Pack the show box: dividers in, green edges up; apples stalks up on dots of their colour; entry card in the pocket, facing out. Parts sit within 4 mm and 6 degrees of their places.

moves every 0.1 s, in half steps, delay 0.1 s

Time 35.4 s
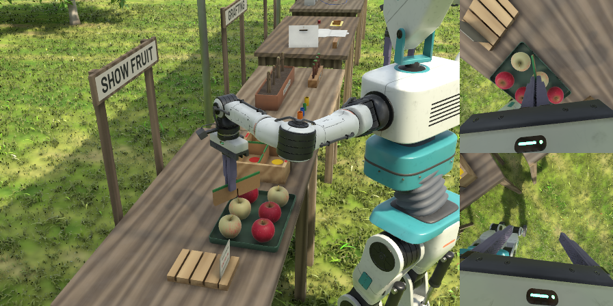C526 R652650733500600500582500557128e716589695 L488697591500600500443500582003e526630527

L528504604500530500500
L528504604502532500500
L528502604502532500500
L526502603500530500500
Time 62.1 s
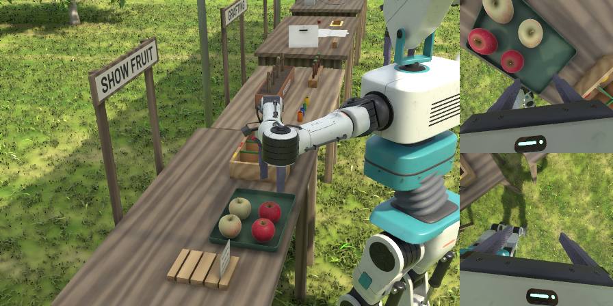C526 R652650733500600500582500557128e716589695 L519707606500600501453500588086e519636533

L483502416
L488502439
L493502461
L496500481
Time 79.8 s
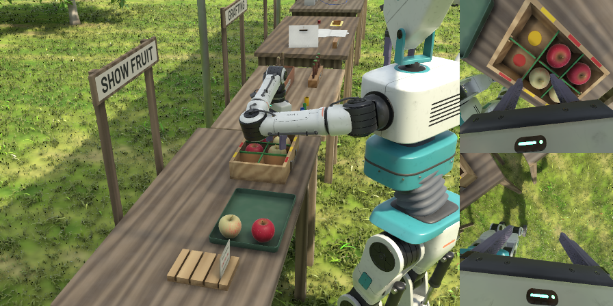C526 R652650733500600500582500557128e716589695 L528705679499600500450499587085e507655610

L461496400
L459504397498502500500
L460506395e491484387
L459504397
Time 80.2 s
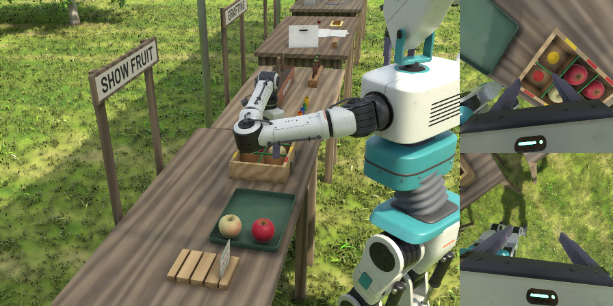C526 R652650733500600500582500557128e716589695 L519704657499600501451499587086e502653589

L459504397
L459504397
L458504395
L457504397498502500500
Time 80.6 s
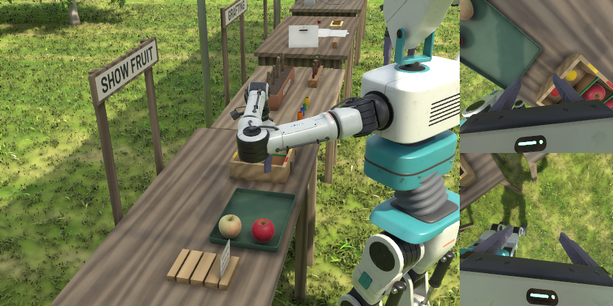C526 R652650733500600500582500557128e716589695 L510705634500600500451499587086e504648563

L459504397
L459504397
L460504395
L458504395500500500500e561462426
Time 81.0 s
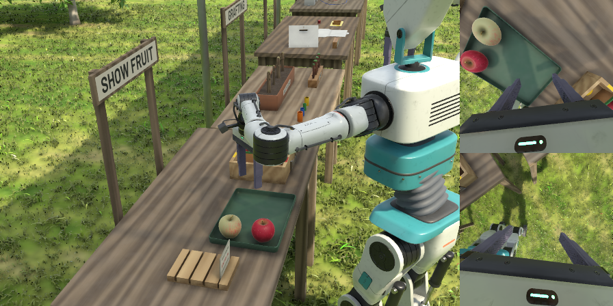C526 R652650733500600500582500557128e716589695 L501706612500600500452500588086e514638540

L457504397e563466435
L457504399e561468445
L461502400
L463502407498502500500
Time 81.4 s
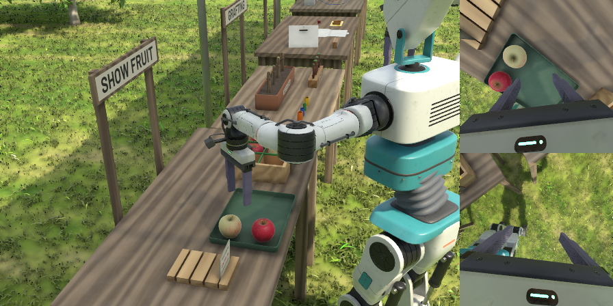C526 R652650733500600500582500557128e716589695 L492707589500600501452500588086e528630525

L468504418
L475502440
L486502464
L494502484
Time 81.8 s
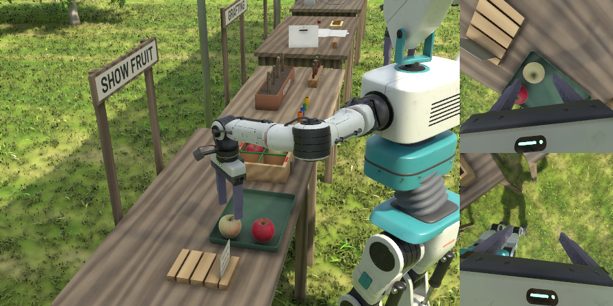C526 R652650733500600500582500557128e716589695 L486707573500600500453500588086e536626520

L497500495
hold
L500500500
L500502500
L500508498
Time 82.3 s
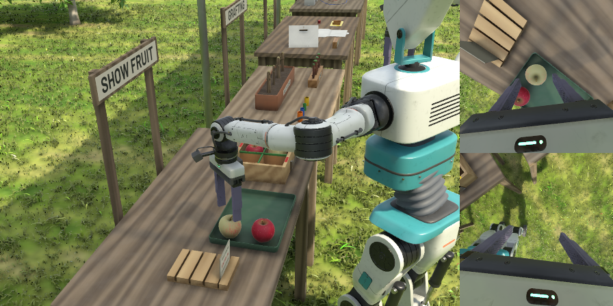C526 R652650733500600500582500557128e716589695 L485707572500600500453500588086e537626519

L500516498
L500528498
L500540500
L500548500
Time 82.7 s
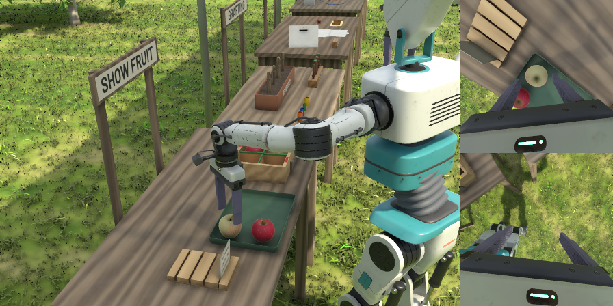C526 R652650733500600500582500557128e716589695 L485711571500600500453501588086e536626520

L500548500
L500538500
L500524500
L500512500
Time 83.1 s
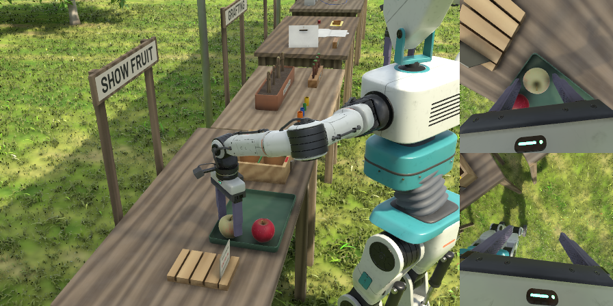C526 R652650733500600500582500557128e716589695 L485721571500600500453501588086e534627521

hold
hold
L500498500500500500476
hold
hold
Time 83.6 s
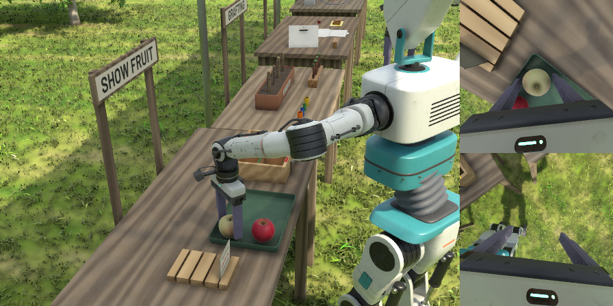C526 R652650733500600500582500557128e716589695 L485722571500600499453501588086e533627521

hold
hold
hold
L500500500502500500494
hold
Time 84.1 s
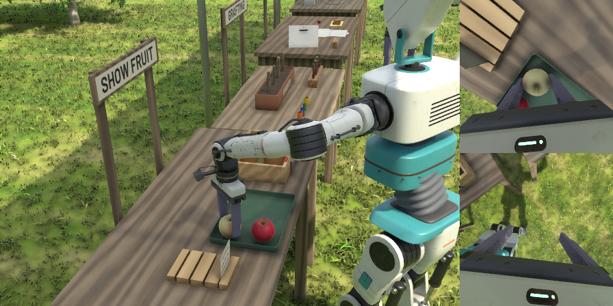C526 R652650733500600500582500557128e716589695 L485722571500600500453501588067e533627521

L500500500500500500500
hold
hold
L500488500e505506495
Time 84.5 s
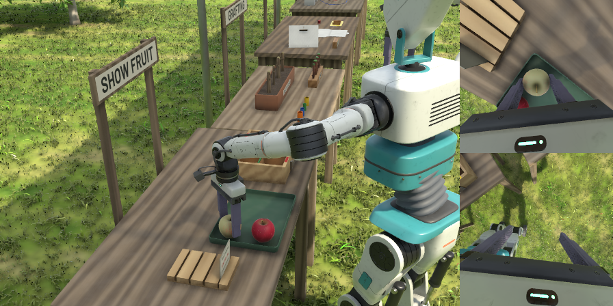C526 R652650733500600500582500557128e716589695 L485722571500600500453500588067e534627521

L500472500
L500448502
L501428504
L504418519
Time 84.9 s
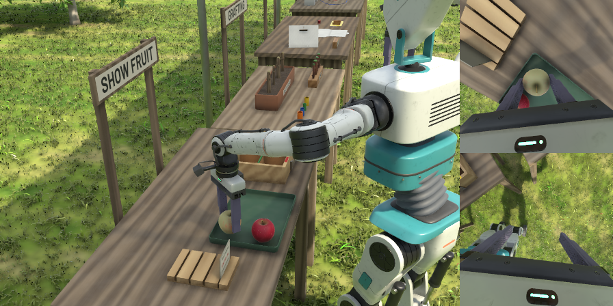C526 R652650733500600500582500557128e716589695 L485716571500600500453500588067e535627520

L507424541
L514452571
L516480594
L518496603
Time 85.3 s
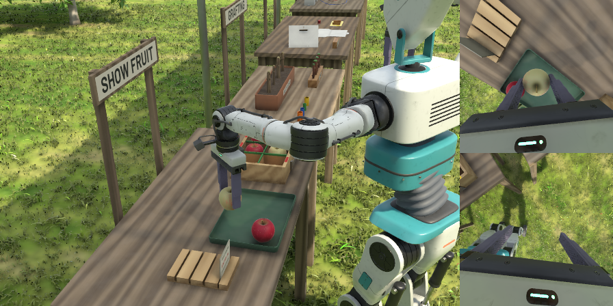C526 R652650733500600500582500557128e716589695 L487701580500600500453500588067e533627522

L518502605
L518504605
L518504605
L518504605
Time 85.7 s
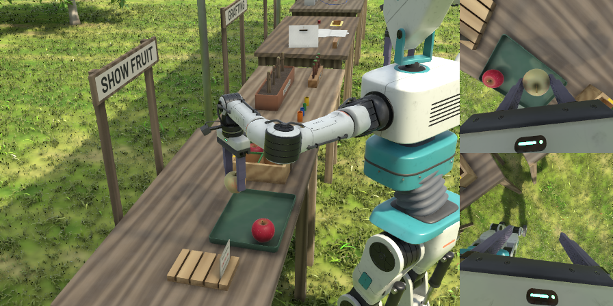C526 R652650733500600500582500557128e716589695 L491701603500600500453501588067e519635534

L518502605
L518502605
L518504605e463536600
L518502605e471528602
